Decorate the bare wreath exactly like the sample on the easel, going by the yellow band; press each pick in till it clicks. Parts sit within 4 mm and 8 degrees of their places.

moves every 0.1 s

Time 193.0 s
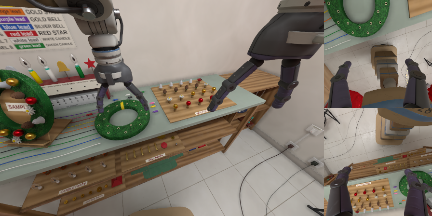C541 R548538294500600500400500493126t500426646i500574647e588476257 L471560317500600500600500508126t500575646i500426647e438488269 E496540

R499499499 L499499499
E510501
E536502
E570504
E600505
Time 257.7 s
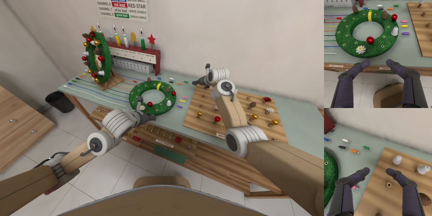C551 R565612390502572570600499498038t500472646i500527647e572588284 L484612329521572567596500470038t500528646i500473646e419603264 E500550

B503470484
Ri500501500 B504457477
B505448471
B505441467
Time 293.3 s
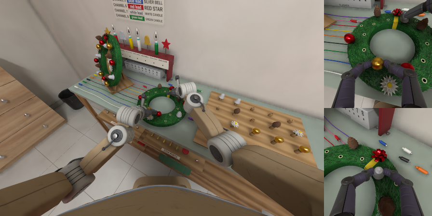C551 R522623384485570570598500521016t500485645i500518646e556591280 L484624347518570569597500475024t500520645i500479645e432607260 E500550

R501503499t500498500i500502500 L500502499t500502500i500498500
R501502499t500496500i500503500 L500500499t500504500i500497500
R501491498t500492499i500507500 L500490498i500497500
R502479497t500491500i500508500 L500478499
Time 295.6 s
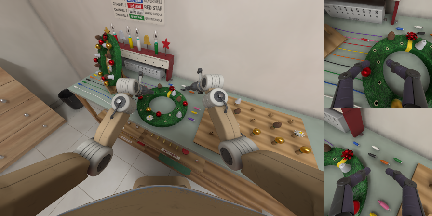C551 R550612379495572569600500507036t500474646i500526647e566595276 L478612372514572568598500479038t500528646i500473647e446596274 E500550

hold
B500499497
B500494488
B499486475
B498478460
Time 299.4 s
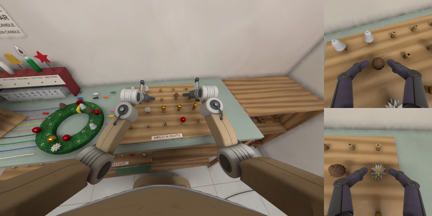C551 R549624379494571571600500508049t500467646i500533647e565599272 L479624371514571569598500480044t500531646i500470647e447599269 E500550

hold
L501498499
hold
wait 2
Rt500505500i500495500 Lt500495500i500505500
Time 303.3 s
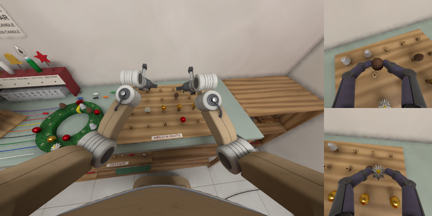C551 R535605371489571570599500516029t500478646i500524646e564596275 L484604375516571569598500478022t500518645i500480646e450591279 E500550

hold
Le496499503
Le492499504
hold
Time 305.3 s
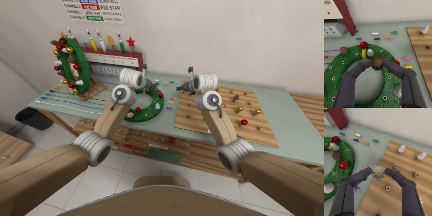C551 R535605371489571570599499516029t500478646i500524646e568596274 L484604375516571569598500478022t500518645i500480646e451591281 E500550

B478548551
B481541544
L503498499500500501500 B485532534
B490524524
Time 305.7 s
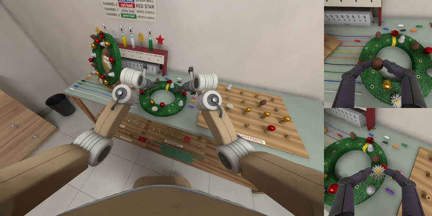C551 R536605371489571570599499516029t500478646i500524646e566596275 L484604375516571569598500478022t500518645i500480646e449591281 E500550

B495513513
hold
hold
hold
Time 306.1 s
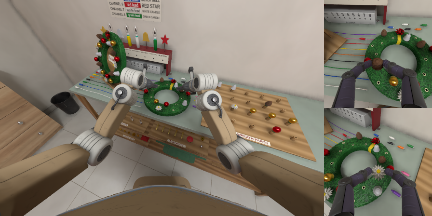C551 R535605371489571570599500516029t500478646i500524646e563596275 L484604375515571569598500478022t500518645i500480646e446591280 E500550

hold
L498499498
hold
hold
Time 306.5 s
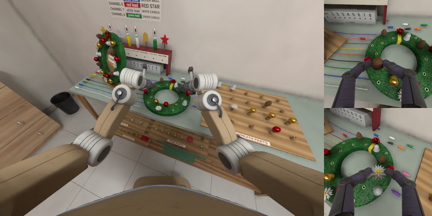C551 R535605371489571570599500516029t500478646i500524646e564596275 L484604375515571569598500478022t500518645i500480646e446591280 E500550

R500500499 L500500499
R500506502 L502506501
R499514505 L503514503500499500500
R499521505 L503521503
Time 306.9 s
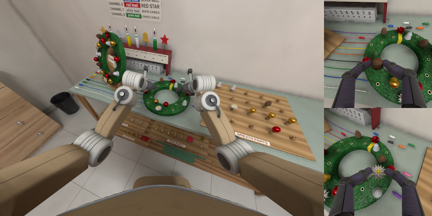C551 R535609373489571570599500516029t500478646i500524646e563596274 L484609376515571569598500479022t500518645i500480646e446591279 E500550

R499523502t500518493i500473489 L502523501
R500521499 L501521499
R501516499t500516494i500476491 L500517499
R500509499 L500509499
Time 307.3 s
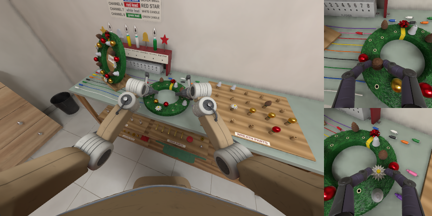C551 R535618373489571570599500516029t500478646i500524646e562598271 L485617377515571569598500479022t500518645i500480646e447593277 E500550

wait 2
R500498498 Lt500470484i500547469
hold
R500499499
hold
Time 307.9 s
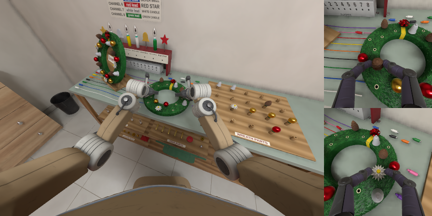C551 R535618373489571570599500516029t500478646i500524646e561599271 L485618377515571569598500479022t500518645i500480646e447593277 E500550

L499498498
hold
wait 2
L500499499
R500499498 L500500500
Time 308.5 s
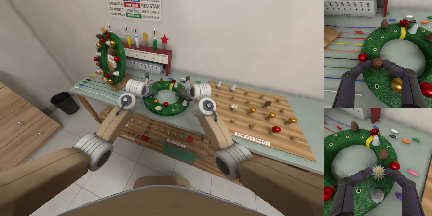C551 R535618373489571570599500517029t500478646i500524646e561599271 L485618376515571569598500479022t500518645i500480646e447593277 E500550

L500501499
R500501498 L499501499
R500502499 L499501499
R500502499 L500502499
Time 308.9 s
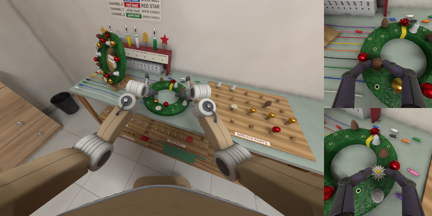C551 R535619373489571570599500516029t500478646i500524646e561599271 L485619377515571569598500479022t500518645i500480646e447593277 E500550

R500502499 L500502499
R499502498 L500501499
R499501498 L500501499
hold
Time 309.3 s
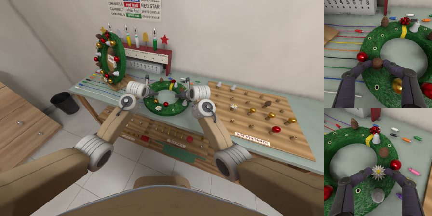C551 R535621373489571570599500517029t500478646i500524646e561599270 L485620377515571569598500479022t500518645i500480646e447594277 E500550

hold
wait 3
R499498499
hold
hold
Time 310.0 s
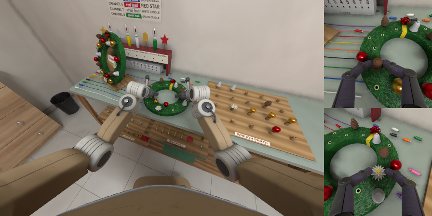C551 R535621373489571570599500516029t500478646i500524646e561599270 L485620377515571569598500479022t500518645i500480646e447594277 E500550

hold
R500501499 L499501498
R500506499 L499506498
R499511499 L500510499
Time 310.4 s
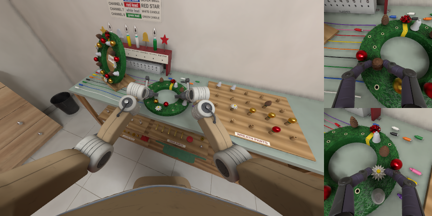C551 R535623373489571570599500516029t500478646i500524646e561599270 L485622377515571569598500479022t500518645i500480646e447594276 E500550

R499512499 L500511499
R500510499 L500510499
R500510498t500517494i500473489 L500510499
Rt500520492i500468486 L500510499
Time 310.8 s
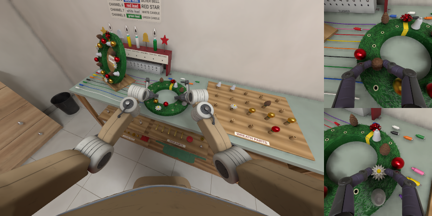C551 R535625375488569571599500517029t500479645i500524646e561600270 L485624378515570570598500479022t500518644i500480646e447594277 E500550

R500510499498500500500t500524490i500463483
Rt500526488i500459479 L500509499t500469484i500546471
Rt500530485i500456476
Rt500532483i500452472
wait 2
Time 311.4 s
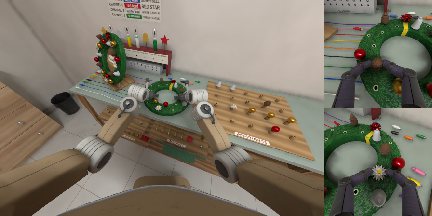C551 R534625375488570571599500517027t500480644i500524645e560600271 L485624378515570570598500479022t500518644i500479646e447594277 E500550

R501506498t500517493i500473490 L499506499t500484493i500527489
R501503498t500499500i500499500 L499504499t500501500i500501500
Rt500498500i500502500 L500503499t500502500i500498500
R501501498t500496500i500503500 L500501499t500503500i500496500
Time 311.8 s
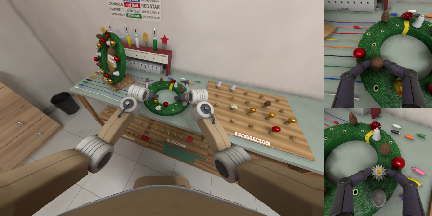C551 R534625374488570570599500517032t500478645i500526645e560600270 L485625377515571569598500479027t500520645i500477646e447594276 E500550

R501490497t500497500i500504500 L500487498t500505500i500495500
R500478498t500497500 L499476496t500507501i500495500
R496467501t500497500i500501500 L497469489i500497500
R491465505499499500500t500496501i500500501 L495470481499500500500
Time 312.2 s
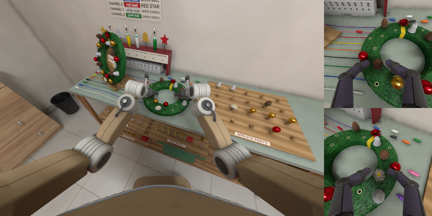C551 R534616374488571570599500517039t500473645i500529646e561598271 L484616374515571569598500479038t500527646i500472646e446594276 E500550

R486475509498498500500i500500501 L493481476
R485488511t500497501 L492493477499501500500
R489496507499499500500 L495498485499501500500
hold
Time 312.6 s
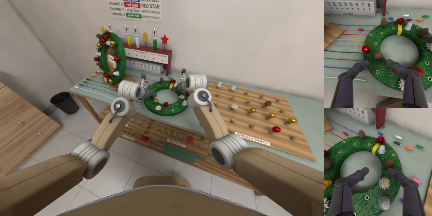C551 R529612378487572568598500519043t500470646i500530647e557593277 L482613367516572568597500478039t500528646i500472646e443598272 E500550

hold
hold
hold
hold
Re504499502
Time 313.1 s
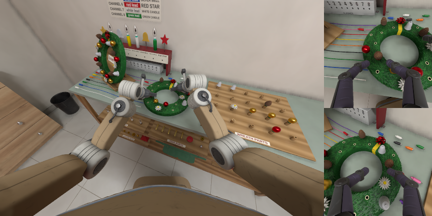C551 R529612378487572568598500519043t500470646i500530647e557593277 L482613367516572568597500478039t500528646i500472646e443598272 E500550

Re508499503
R501498499
hold
hold
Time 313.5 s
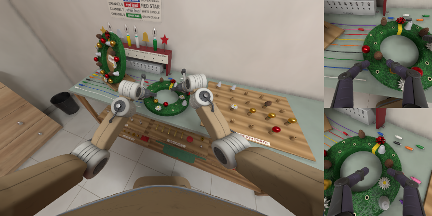C551 R529612378487572568598500519043t500470646i500530647e559593278 L482613367516572568597500478039t500528646i500472646e443598272 E500550

hold
B500499499
B501494491
B502484479
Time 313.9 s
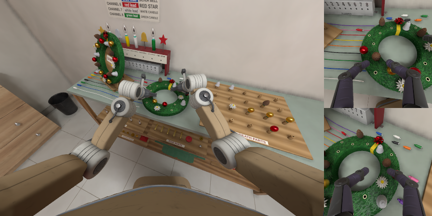C551 R529612378487572568598500519043t500470646i500529647e559593278 L482613367516572568597499478039t500528646i500472646e443598272 E500550

B504474465
B505464452
B506456441
B506450433
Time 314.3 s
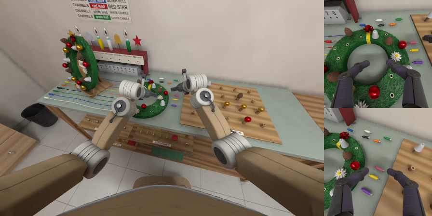C551 R529612378487572568598500519043t500470646i500529647e556593278 L482613367516572568597500478039t500528646i500472646e440597270 E500550

B506445427
B506442422
B506440420
B507442422
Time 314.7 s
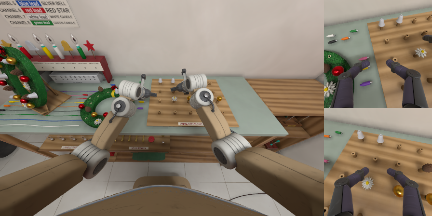C551 R529612377487572568598500519043t500470646i500529647e555593278 L482613367516572568597500478039t500528646i500472646e439598270 E500550

B506446428
B506451435
B505458444
B504466456
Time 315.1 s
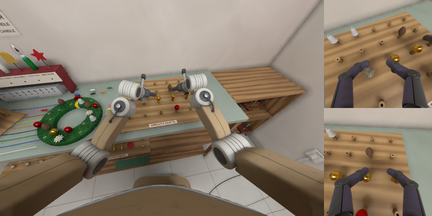C551 R528612377486572568598501519043t500470646i500529647e556593278 L481613367515572568598500478039t500528646i500472646e440598271 E500550

B503476469
B502487482
hold
hold
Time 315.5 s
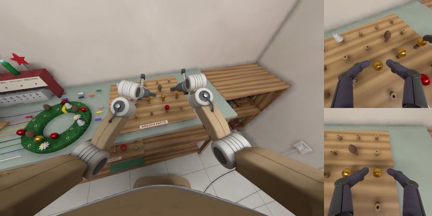C551 R528612378487572568598500519043t500470646i500529647e559593278 L481613367515572568598500478039t500528646i500472646e443598272 E500550

hold
hold
hold
hold
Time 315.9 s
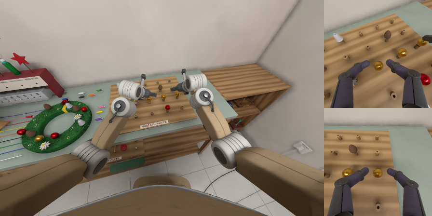C551 R529612378487572568598500519043t500470646i500529647e559593278 L482613367516572568597500478039t500528646i500472646e443598272 E500550

hold
R499505501501500500500t500499500i500501500 L500509500501500500500t500503500i500497500
R499512503502500500500 L501520501502499500500
R499517502502500500500 L500525501
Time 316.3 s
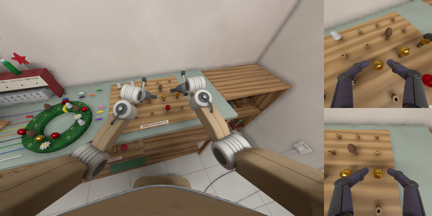C551 R529615379487571569598500519044t500469646i500530647e559593277 L482618368515571569598500479043t500530646i500470646e443599271 E500550

R499518500 L500522500
R500516499 L500513498
R500513499
R500507499
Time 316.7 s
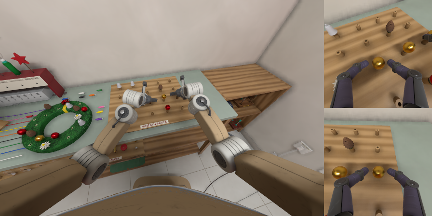C551 R528622379487571569598500519044t500469646i500530647e559594276 L482623368515571569598500479044t500531646i500470646e443600269 E500550

hold
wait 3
R501498499 L501498500
R502498499 L502498500
hold
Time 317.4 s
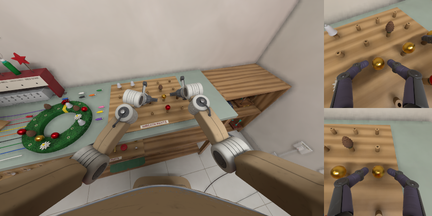C551 R529623379487571569598500519044t500469646i500530647e559595275 L482623368515571569598500479044t500531646i500470646e443600269 E500550

hold
hold
Rt500505500i500495500 Lt500496500i500504500
hold
Ri500495500 Lt500496500i500504500
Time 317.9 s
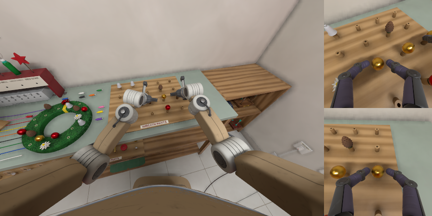C551 R529623379487571569598500519036t500474646i500526647e559595275 L483623368515571569598500479038t500527646i500473646e443600269 E500550

Rt500505500i500495500 Lt500496500i500504500
Ri500495500 Lt500496500i500504500
Rt500504500i500495500 Lt500496500i500504500
Rt500500501i500499500 Lt500496500i500504500
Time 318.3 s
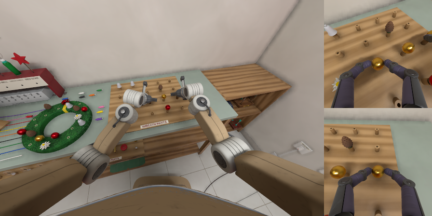C551 R529623379487571569598500519029t500477646i500523647e559595275 L483623368515571569598500479030t500523646i500476646e443600269 E500550

Rt500513496i500481493 Lt500496500i500504500
Rt500525489i500464482 Lt500494498i500509497
Rt500534481i500454470 Lt500482493i500528488
Ri500455472 Lt500471485i500543475
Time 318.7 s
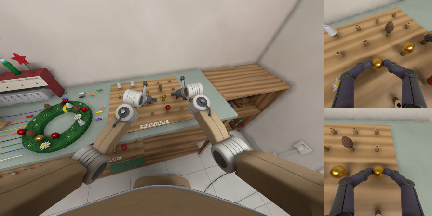C551 R529623379487571569598500519024t500480645i500521646e559595275 L483623368515571569598500479025t500520645i500479646e443600269 E500550

Ri500454471 Lt500469483i500545472
Rt500532483 Lt500468483i500545472
hold
R500495499 L500495499i500546472
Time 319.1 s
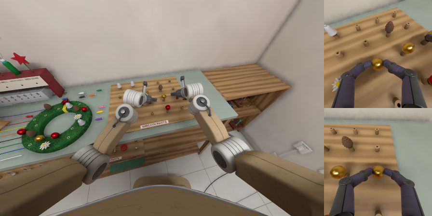C551 R529623379487571569598500519024t500480645i500521646e559595275 L483623368515571569598500479024t500519645i500479646e443600269 E500550

R500489499 L500489499
R500483499 L500482499
R500481498 L500479498
R500475499 L499473499
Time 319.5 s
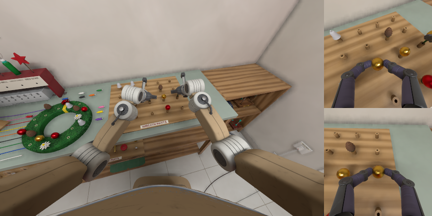C551 R529616379487571569598500519024t500481645i500521646e559594276 L483617368515571569598500478024t500519645i500479646e443599271 E500550

R500466499 L499464500
R492464501500499500500 L492464508500499500500
R480471503500498500500 L481474521500497500500
R472482504500497500500 L475486528500496500500
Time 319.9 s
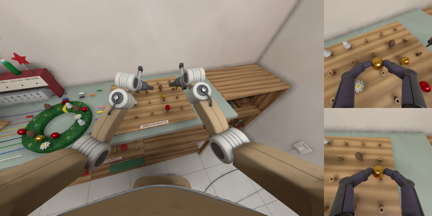C551 R524604380485571569598500521024t500481645i500521646e557589281 L477605374513571569598500481024t500519645i500479646e444594277 E500550

R473491503 L478494524500497500500
R480496501500498500500 L485497515500498500500
R491498499 L493498506
hold
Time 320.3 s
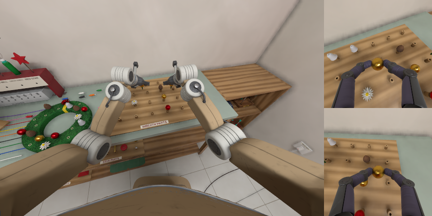C551 R517603381484571569597500523024t500481645i500521646e553585283 L472604380512571569599500483024t500519645i500479646e445590280 E500550

hold
hold
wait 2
R500498499e506498504
Re511498506
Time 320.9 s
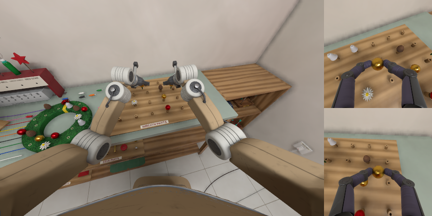C551 R517603381484571569597500523024t500481645i500521646e554585283 L472604380512571570599500483024t500519645i500479646e445591280 E500550

Re512497506
hold
hold
hold
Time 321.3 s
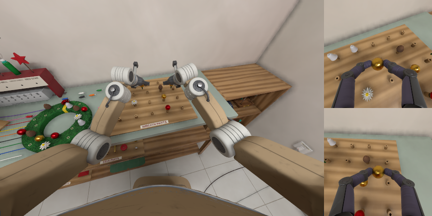C551 R517603381484571569597500523024t500481645i500521646e557585284 L472604380512571570599500483024t500519645i500479646e445590280 E500550

B500502502
B501510510
B502522523
B503535536
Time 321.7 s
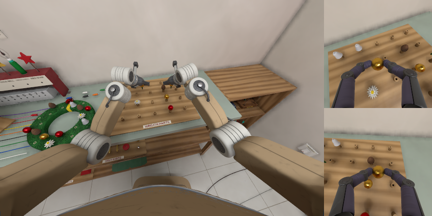C551 R516603381483571569597500523024t500481645i500521646e555585284 L471604380511571570599500484024t500519645i500479646e443590280 E500550

B504546547
B505555557
B504561564
B504566569
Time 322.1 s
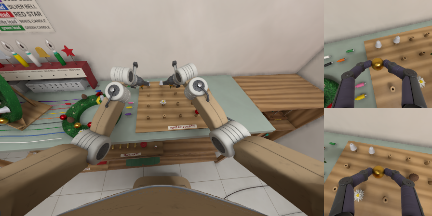C551 R516603381484571569597500523024t500481645i500521646e557585284 L472604379512571570599500483024t500519645i500479646e444591280 E500550

B504568570
B504566568
Rt500531484i500453470 B504561563
B504554556
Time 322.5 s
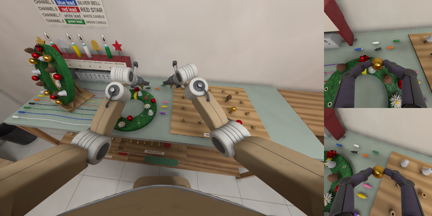C551 R517603381484571569597500523024t500481645i500521646e558585284 L472604379512571570599500483024t500519645i500479646e446591280 E500550

B504545546
B503535535
B502521522
B501509510
